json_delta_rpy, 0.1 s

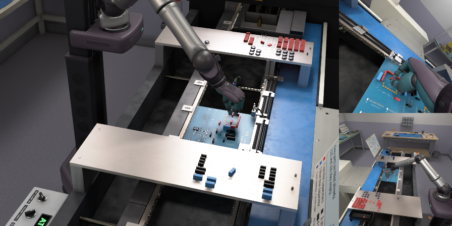R 654 -335 176, 3 0 -100, 100 0 3, 0, tips 15 39 124, 16 55 126, 6 44 67, -10 42 59, -22 41 53. Base. Camera 823 -1840 1196, -22 79 -57, 96 27 1

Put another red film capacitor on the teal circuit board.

{"arm": {"position": {"x": 0.4, "y": -0.2, "z": -2.5}, "rotation": {"roll": 0.3, "pitch": 0.1, "yaw": -1.0}}}
